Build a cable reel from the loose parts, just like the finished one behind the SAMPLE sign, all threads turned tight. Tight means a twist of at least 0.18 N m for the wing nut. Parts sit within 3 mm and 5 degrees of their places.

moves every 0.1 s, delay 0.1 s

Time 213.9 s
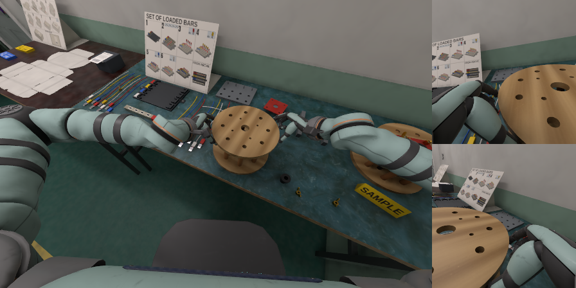C556 R550594330441581507501492600052t516494603i513580606m505537563e630564253 L499593328558581509503508400057t514507602i513411603m505463563e401554299 E503549

hold
R498499499i501498500 L501499501
L500499501
R497499499
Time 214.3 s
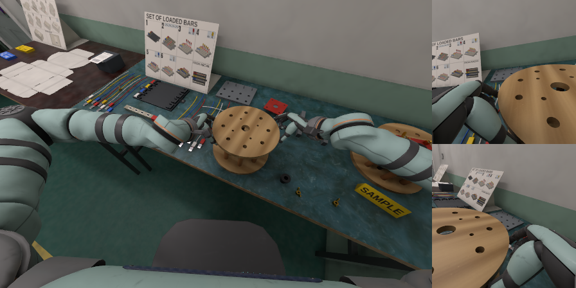C556 R550594330442581507501492600052t516493603i513579606m505537563e630564253 L500593329558581509503508400057t514507602i513410604m505463563e401554299 E503549

L499499500
R497499498 L499500500i500501501
R498501498i501498501 L500501499
R498502497 L501502499i501502501
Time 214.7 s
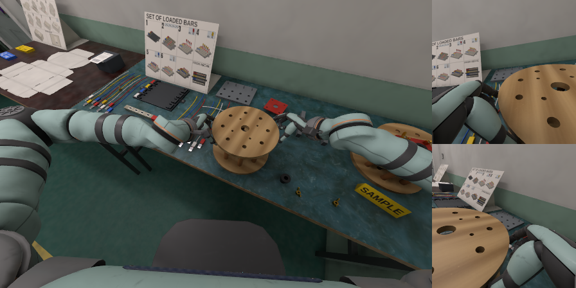C556 R549594330441581507501492600052t516493603i513579606m505537563e630565253 L499594329558581509503508400057t514507602i513410603m505463563e401555299 E503549

Ri501497501
R498499498
hold
hold
Ri501498500
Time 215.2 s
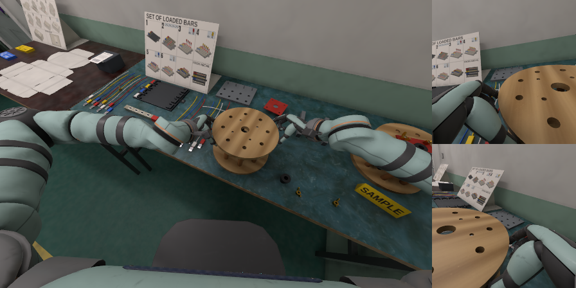C556 R550595330442581507501492600052t516493603i513579606m505537563e630566252 L500595329558581509503508400057t514507602i513411604m505463563e401555299 E503549

hold
hold
hold
hold
Ri502498501
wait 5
R498500498 L500501499
R498503498 L500504499i502501500
R498505498 L500506500e502502501
R498506499i501498500 L500507500
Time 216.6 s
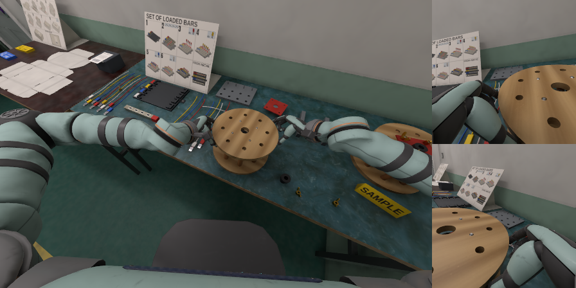C556 R550597330442581507501492600052t516493603i513580606m505537563e630566252 L500596329558581509504508400057t514507602i513411604m505463563e401556299 E503549

R498504499499500500500i501499500 L500505500499500500500
R498502498 L500503499498500500500
R498501498498500500500 L500502499498500500500i501499500
R499502499 L500502500498500500500
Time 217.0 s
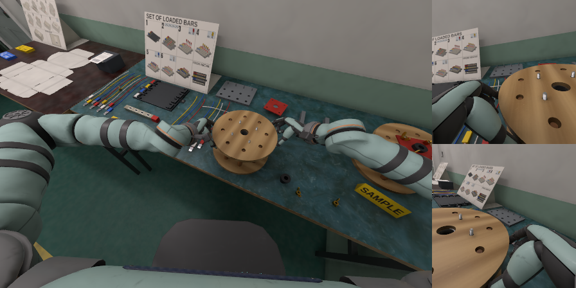C556 R550599330441581506501493600052t516493603i513580606m505537563e629568252 L499599329558581508504507400057t514507602i513412604m505463563e401557299 E503549

R499502499498500499500 L500502500497500500500
R499501499497500499500i501498501 L499502500
R499501499 L499501500498500500500
R500501499498500500500 L499502500498500500500
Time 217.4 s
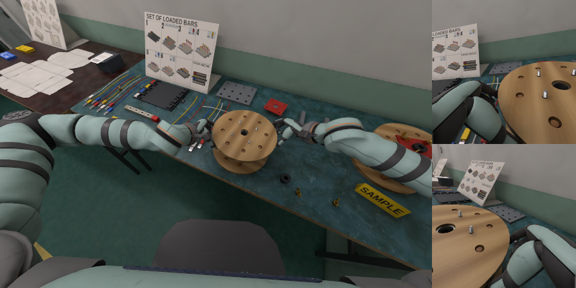C556 R550601330442581503501497600052t516493603i514579606m505537563e629567253 L499600329558581505503503400057t515507602i514411604m505463563e401557299 E503549

R500501499498500500500i500499500 L499502499498499500500i499500500
R500500499i499502499 L499501499498499500500
R500500499499500500500i499509498
Ri499510498 Lt500499500
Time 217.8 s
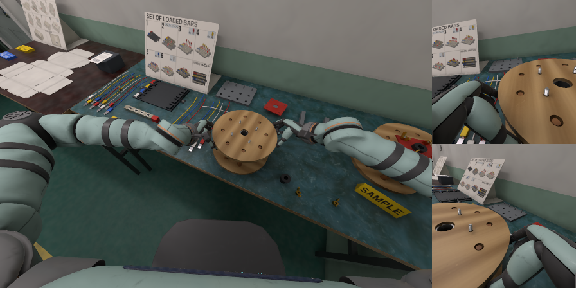C556 R550602330442581501501499600051t517494603i514579606m505537563e629567254 L499601329558581502504500400057t516507602i513411604m505463563e401557299 E503549

Rt497498501i499508498
R499498499t496497501 Lt499500500
hold
Rt498498500i500502499 Lt499500500
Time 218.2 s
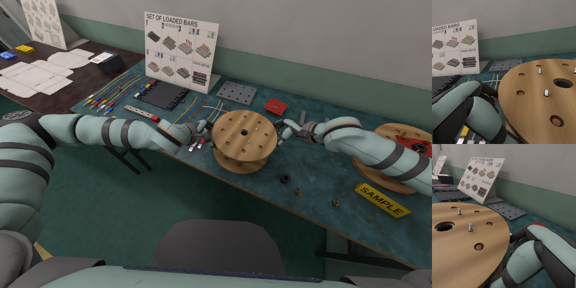C556 R550602330442581501501500600058t514491604i513587605m505537563e629567254 L499601329558581502504500400057t516506602i513411604m505463563e401557299 E503549

L499499500
hold
Lt498503501
Lt498504501
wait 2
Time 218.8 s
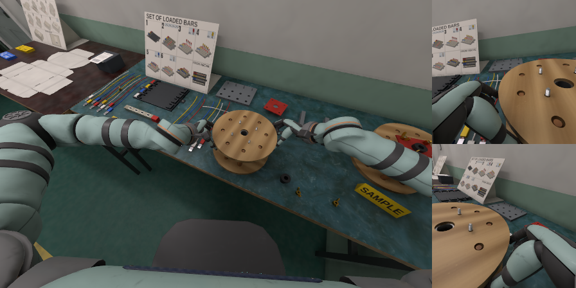C556 R550602330442581501501500600059t513490603i513586605m505537563e629567254 L499601329558581502504500400060t514509603i513411604m505463563e401557298 E503549

R504498501500500499500 L495499502
R508497504 L490498504500501501500
R508491503 L490492502
R506484500 L492484500
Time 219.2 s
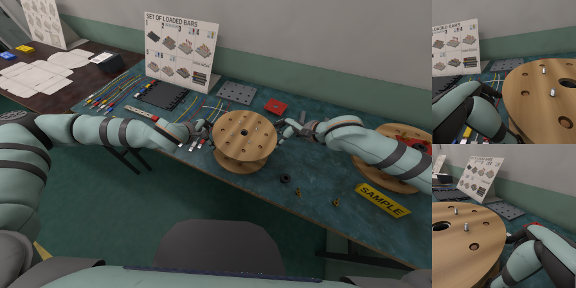C556 R552601331442582500501500600059t513490603i513585605m505537563e629566254 L497601330558582502503500400061t513511603i513411604m505463563e399556298 E503549

R504476499 L495476499
R502470499 L497470499
R501474499 L498474499e498479501
R501482499 L498481499
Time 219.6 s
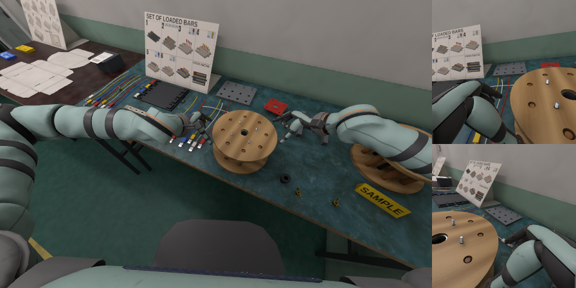C556 R554592331442582501501500600059t513490603i513585605m505537563e631559254 L495592330558582502503500400061t513511603i513411604m505463563e396549297 E503549

R500489499 L499489499
hold
hold
L500499499
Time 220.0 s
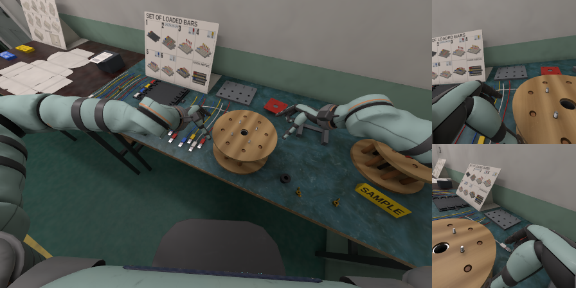C556 R554587331442582501501500600059t513490603i513585605m505537563e632555254 L494587330557582502503500400061t513511603i513411604m505463563e396545297 E503549

R499498500t500502501i500497501 L500499500t500497501i500503501
R497497506500502501500t500508501i500492500 L503499507500501499500t500492501i500508501
R494495516500504501500t500511501i500489500 L506499517500503499500t500488501i500511501
R489492532501506502500t500512500 L512499534500506498500t500489500i500511500
R483489545501509503500t500504500i500501500 L517499548500509497500t500496500i500506500
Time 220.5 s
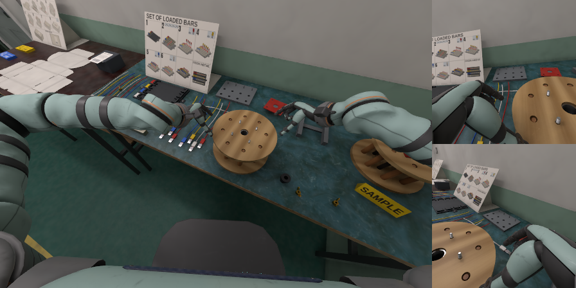C556 R554587333442581502503500600051t513494604i513580606m505537563e630557257 L495587333558581501502500400053t513506604i513417605m505463563e397545298 E503549

R480487554501511503500t500509500i500494500m500500498 L520499558500511497500t500495500i500504500
R480487555501511503500t500503500i500499500m500500499 L522499561500511497500t500495500i500506500e536495520
R483490547501510503500t500505500i500495500 L522502559500510496500t500497500i500502500
R487494536502508502500t499500500i500501500m500500501 L520505555501509496500t500497500i500503500
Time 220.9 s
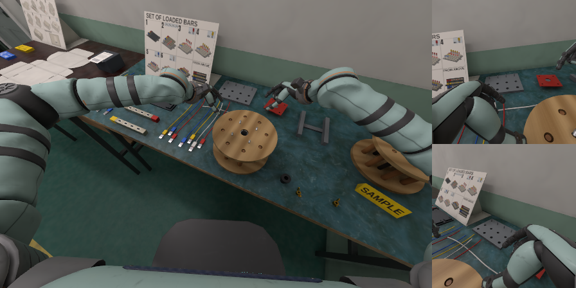C556 R545582357439578511518500598036t513505605i513572606m505537561e618563275 L505588358560579490485499401039t513496604i513426605m505463563e409544304 E503549

R492501520502505501500i500501500 L514517539501507497500t499500500i500498500
R496506506 L507529521
R499504500t500499500 L503528508501501499500t500501500
L500521500
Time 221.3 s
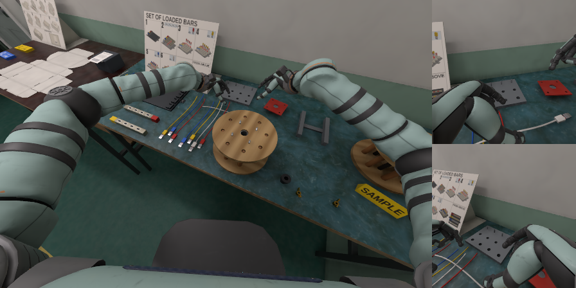C556 R541583367438577516525500597036t512506605i513573606m505537562e611565282 L511596375562576483475499403037t512495604i513427605m505463563e424552309 E503549

L499511498
R499499499
hold
hold
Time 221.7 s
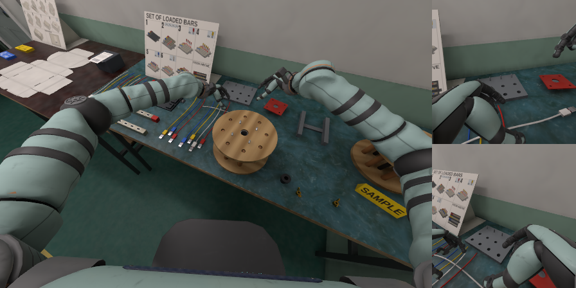C556 R541583368438577517525499597037t512505605i513573606m505537562e611566282 L511602376562576483474500403038t513495604i513426605m505463563e426557309 E503549

hold
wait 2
L500497497
hold
hold
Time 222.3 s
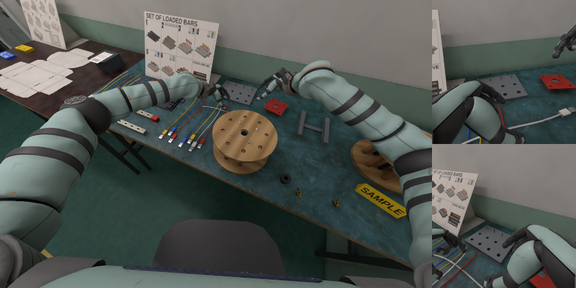C556 R541583368438577517525499597037t512505605i513573606m505537562e611566282 L512602376562576483474500403038t513495604i513426605m505463563e426556309 E503549

hold
B502501496
B509505484
B518511468
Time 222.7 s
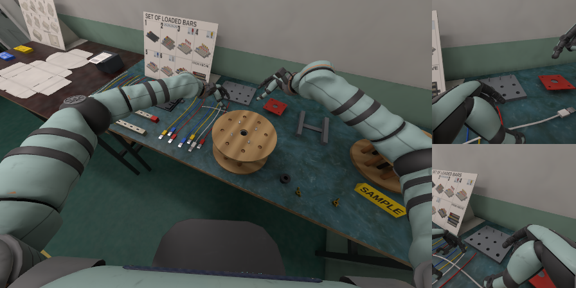C556 R541583368438577517525499597037t512505605i513573606m505537562e611566283 L511602376562576484474500403038t513495604i513426605m505463563e425556309 E503549

B526516453
B532519442
B536521435
L500498499 B537522434
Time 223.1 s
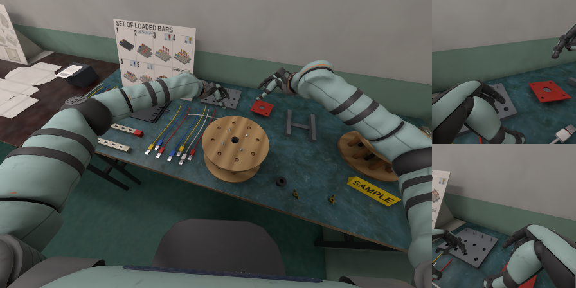C556 R541583368438577517525499597037t512505605i513573606m505537562e610566283 L511602376563576483475500403038t513495604i513426605m505463563e426557310 E503549

B535521437
B530518445
B523514456
B515509471
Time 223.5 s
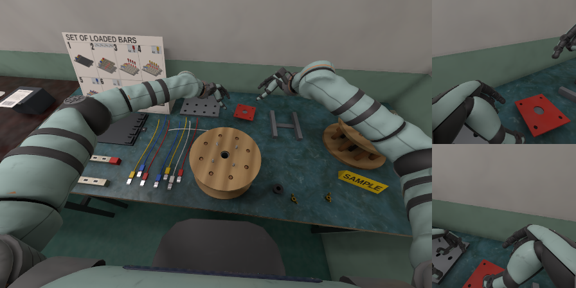C557 R542583367438577517525500597037t512505605i513573606m505537562e611565282 L512602375563576483474500403038t513495604i513426605m505463563e425556306 E503549

B507504488
hold
hold
hold
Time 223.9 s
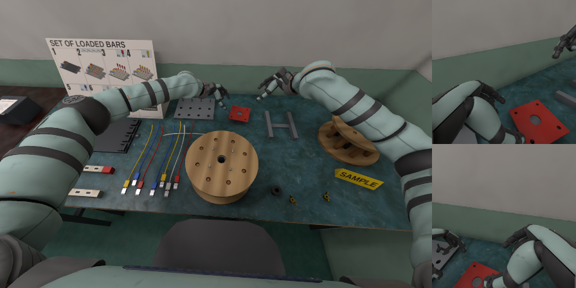C556 R541583367438577517525499597037t512505605i513573606m505537562e611566282 L512602375562576483474500403038t513495604i513426605m505463563e425556309 E503549

hold
hold
R500504501 L500502500
R501510501 L501505500
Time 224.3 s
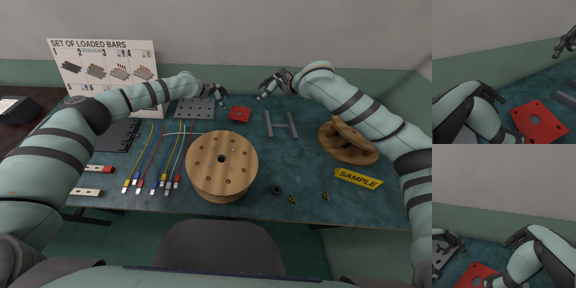C556 R541584368438577517525499597037t512505605i513573606m505537562e611566282 L512602376562576483474500403038t513495604i513426605m505463563e426556309 E503549

R502521501500501501500 L501507500
R502531501 L501506500500501500500
R501536500 L500504500
R499535499
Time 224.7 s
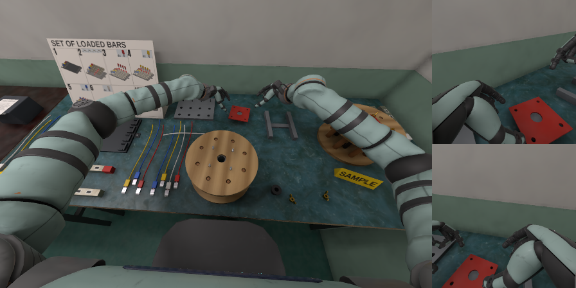C556 R542595369437576517526500597037t513505605i513573606m505537562e610571281 L512605377562576482473500404038t513495604i513426605m505463563e427559309 E503549

R499526499
R499515498
R500506498
hold
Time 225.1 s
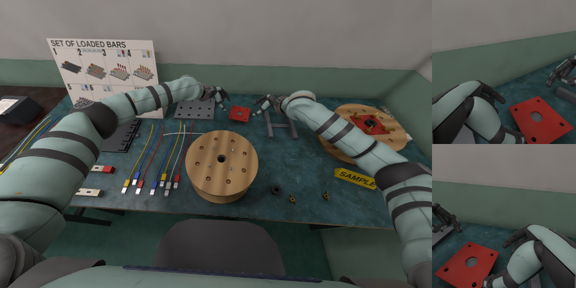C556 R542605369438576517526500597037t512505605i513573606m505537562e608577279 L512606377562576483473500404038t513495604i513426605m505463563e428560309 E503549

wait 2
R499498499
Le503511498
Le504518496
Le504517496
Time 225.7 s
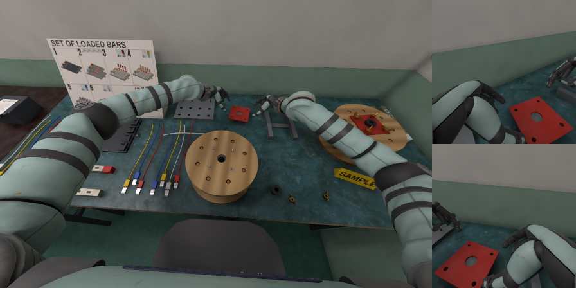C556 R542606369438576517526500597037t513505605i513573606m505537562e608578278 L512606377562576483473500404038t513495604i513426605m505463563e428561309 E503549

hold
hold
R499499499 L500499499
R499504498 L500504498
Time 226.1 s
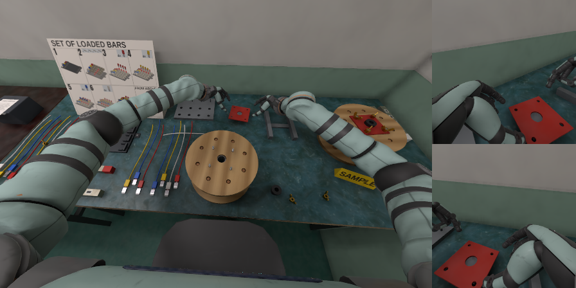C556 R542606369438576517526500597037t513505605i513573606m505537562e608578279 L512606377562576483473500404038t513495604i513426605m505463563e428565308 E503549

R499510498499500499500 L500509498501499500500
R499516499 L500515498
R498519500 L501519498
R497517500 L502517498
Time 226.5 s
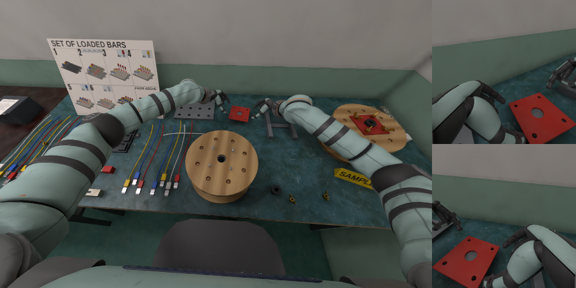C556 R542609369438577516526500597037t513505605i513573606m505537562e607580278 L512609377562576484474500403038t513495604i513426605m505463563e429568307 E503549

R495513500 L503513498
R495506500 L504506497
R495501500 L504501497
R495498500 L504498497
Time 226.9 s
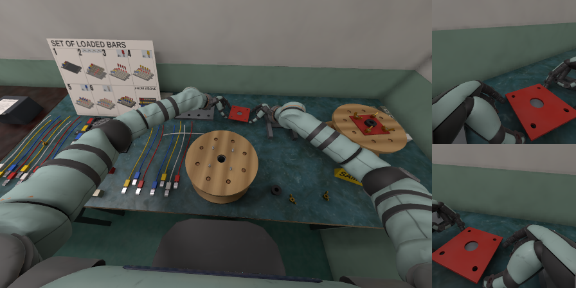C556 R541617369438577516526501597037t512505605i513573606m505537562e604583278 L514617376562576484474500403038t513495604i513426605m505463563e432571306 E503549

R496498500 L503498497
hold
R498498499
Rt501500500
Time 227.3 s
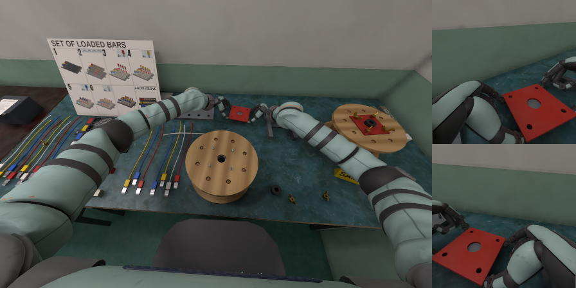C556 R539617370438577516526501597037t512505605i513573606m505537562e603583279 L515617376562576484474500403038t512495604i513426605m505463563e433571306 E503549

R499498499
L500497498t501499500
R499495499 L500495498i500501500
R499492499t502500500 L500492498
R499487499 L500487498i500501501
R499482499i500501500 L500481498
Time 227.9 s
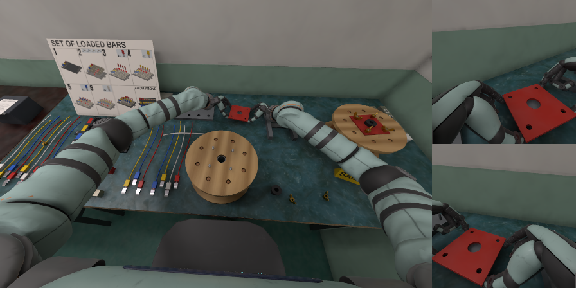C556 R539616370438577516526501597037t512505605i513573605m505537562e603583279 L515616376562576484474500403037t512495604i513426605m505463563e432571306 E503549

R499472498 L500472498t502500500
R498463498t502500500 L500463498
R498458498i500501499 L499457497t501497500
R497455497501499500500 L498456495t501492500i501505500m501500498
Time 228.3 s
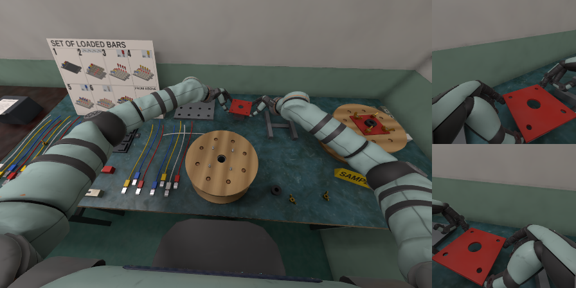C556 R539605369438577516526500596037t512505604i512574605m505537562e606578280 L515605376562577484474501403037t512495604i512426606m505463563e430565308 E503549

R492456492501498500500e505477509 L493458489500499500500t501490500i501508500m501500497
R486460486500496500500t502500500i501500500 L486460481500496500500i501508500
R478469478500494500500 L478469471500494500500t501497500m500500497
R472478470500492500500 L471479462500493500500t501501500i500500499m500500497
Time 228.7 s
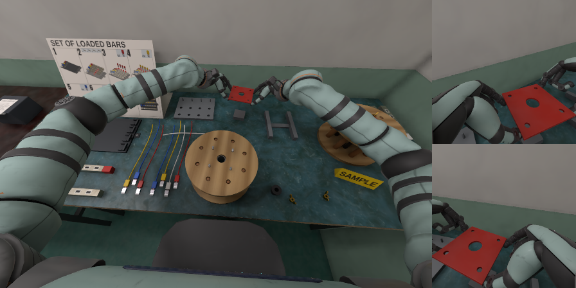C556 R536587366438577515523500597037t513505604i512574605m505537562e608569283 L512587372563577486477501403027t512487604i513432606m506463560e421555308 E503549

R468488466500491500500 L468489457499492500500t501504500i500498499
R467495465500490500500i501500501 L467496455499491500500t501504500i500496500m500500498
R466499465499490501500 L466499455499491500500t501504500i500496500
R467499465499490500500i501499501 L467500455499491500500t501504500m500500501
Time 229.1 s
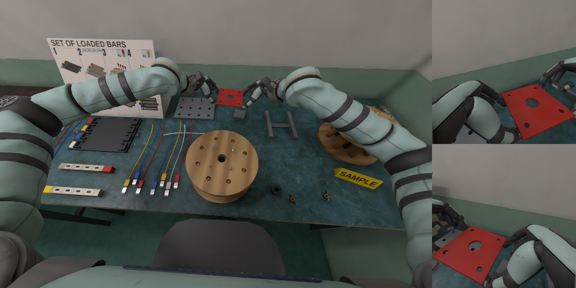C556 R523582353437577508511499599037t513505604i513574605m505537562e608568284 L499581355564577494490501400029t512489604i513432605m506463557e402550300 E503549

R469498467500490500500t502499500 L470500458499492500500i500497500m500500502
R473499471500492500500 L474500463500493500500
R481499479500494500500 L481500473500495500500t501502500m500500502
R489498487500496500500 L489500483499497500500e489494489
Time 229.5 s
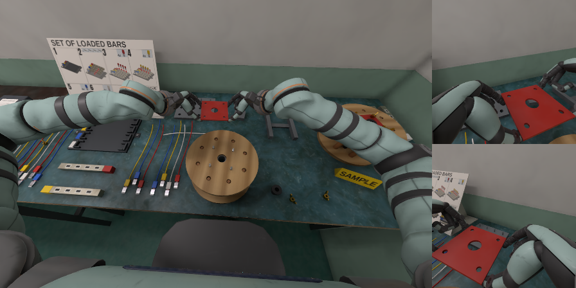C556 R510582339436577499498500600037t513505604i513574606m505537562e605570286 L486581338565576503503501400033t511492604i512429605m506463558e388549289 E503549

R495498493t501500500 L495499492m500500502
L499499497
R500499499i500500499
Rt500500501
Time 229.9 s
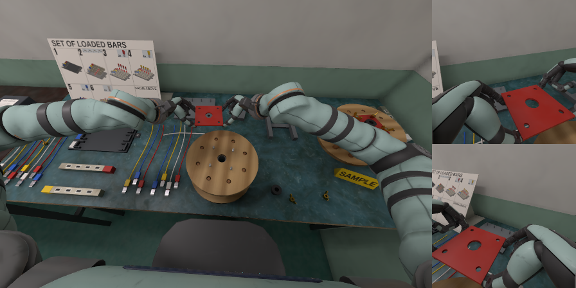C556 R507582335436577497494500600038t514505604i513573606m505537562e603570287 L483582334565576504506500400034t511493604i512429605m506463560e385548286 E503549

Rt499500500 B499500499
B491503492
B478507479
B464512465
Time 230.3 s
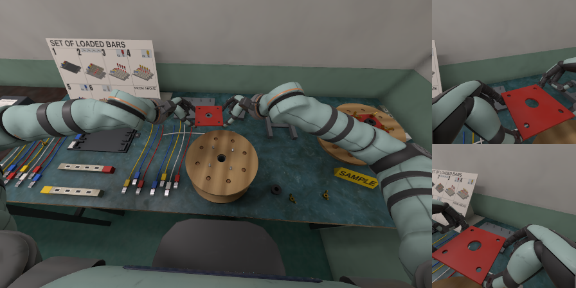C557 R507583335436577496494500600037t513505605i513573605m505537562e603570286 L483582333564576504506500400034t511493604i512429605m506463561e385547284 E503549

Rt501500500 B454516456
Ri500500501 B450517452
R498498498500500500500 B452516454
B460514461
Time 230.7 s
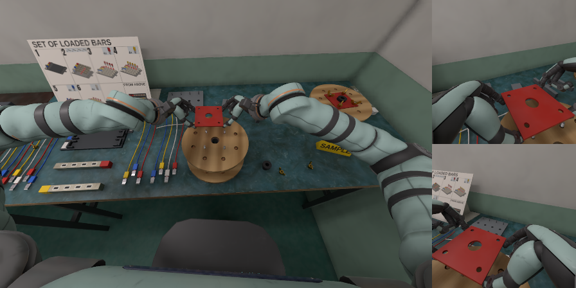C556 R507582335436577497494499600037t513505604i513574605m505537562e603570288 L483581333564576504506501400035t511493604i512428605m506463561e384547286 E503549

B473509473
B488504488
Rt501503500i501499500
Rt501507500i501494500m500500498
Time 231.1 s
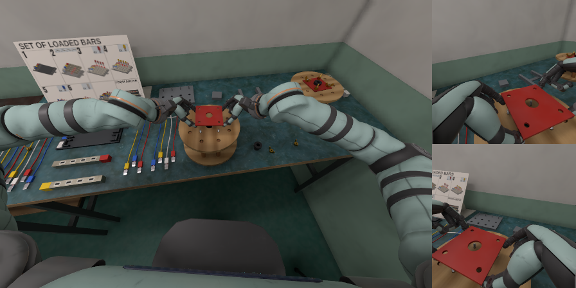C556 R507582337436577497494499600037t512505604i512574606m505537562e604571290 L483582335565576504506501400035t512493604i512428605m506463561e386548288 E503549

Rt501510500i501491500m500500497
Rt500508500
Rt500502500i500497500m500500497
Rt500498500i500501500m500500497
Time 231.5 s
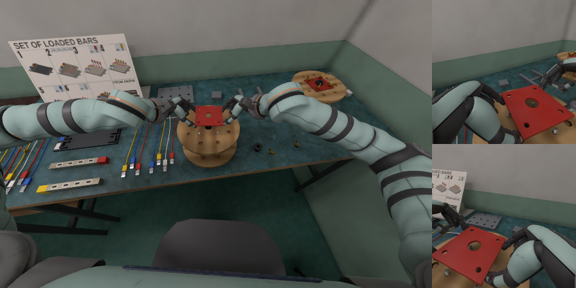C556 R507582335436577496494500600027t513512604i513567606m505537560e603570286 L483582333564576504506500400035t511493604i512428605m506463561e385547285 E503549

Rt500496500i500503500
Rt500496500i500503500
Ri500503500
Rt501497500m500500501
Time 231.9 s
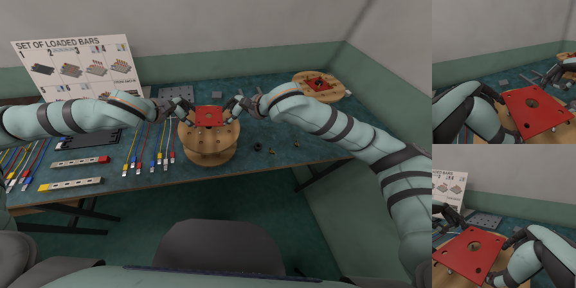C556 R507582336436577496494500600030t512510604i512569606m505537557e603570287 L483582334564576504506500400035t511494604i512428605m506463561e385548286 E503549

R500501498t501497500i500502500m500500502 L500501498
R499505499m500500503 L499504499
R498508501 L498508500
R498511502500499500500i501502500 L498511501500499500500
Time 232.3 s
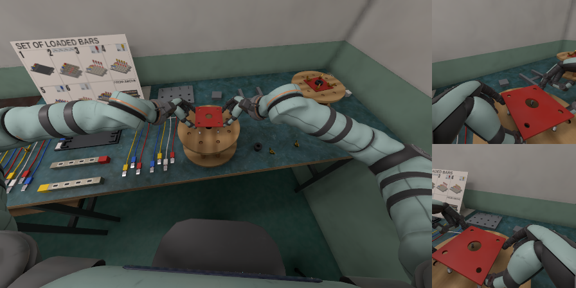C556 R507584336436577496494500600033t512508604i512571606m505537559e603571287 L483583334564576504506500400035t511494604i512428605m506463561e385549286 E503549

R499510502m500500501 L499510501
R499507500t501499500 L499507500
R500503499i500501500 L500503499
Rm500500501
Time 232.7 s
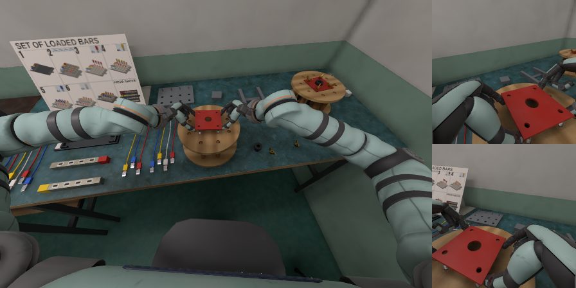C556 R506588337436577496493500600034t512507604i513572606m505537560e602574286 L482588335564576504507500400035t511494604i512428605m506463561e385552285 E503549

hold
hold
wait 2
L501499499
hold
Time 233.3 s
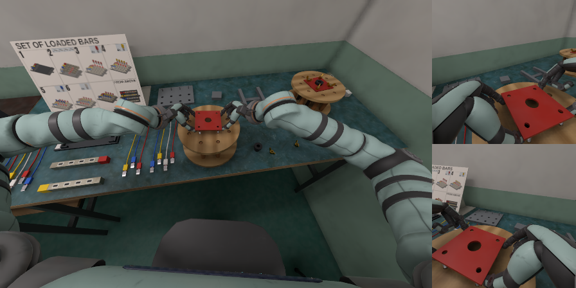C556 R506589337436577496493500600035t512507604i512572606m505537561e602574286 L482588335564576504507500400035t512494604i512428605m506463561e385552285 E503549

hold
L501498499
hold
R501499498
R501500496 L501500496
R501502494 L502503493
R501503495 L502503495
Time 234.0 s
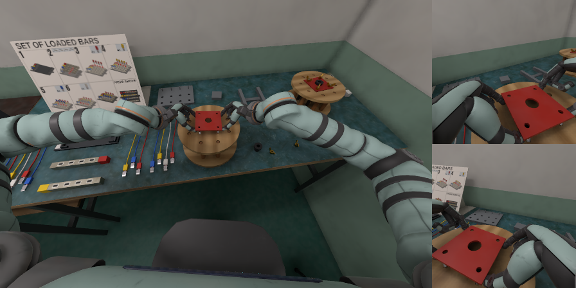C556 R506589336436577496493500600035t512507604i512572606m505537561e602575286 L482589334564576504507500400035t512494604i512428605m506463561e385552285 E503549

R500503497 L501503498
R500502499 L500503499
R500501499
R500501499
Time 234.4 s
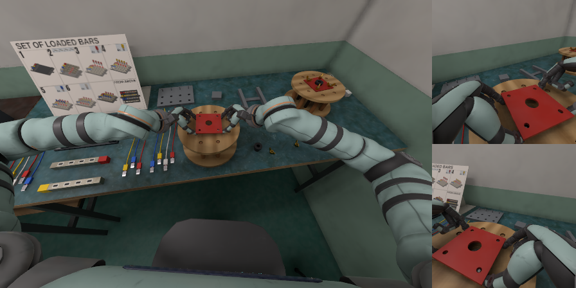C556 R507591335436577496493500600035t512506604i512572606m505537561e603576285 L482591333564576504507500400035t512494604i512428605m506463561e385554285 E503549

L501499499
hold
hold
R499500497 L499499497500499500500
R499501495500499500500t500499500i500501500 L498500496t501501500i501499500m500500501
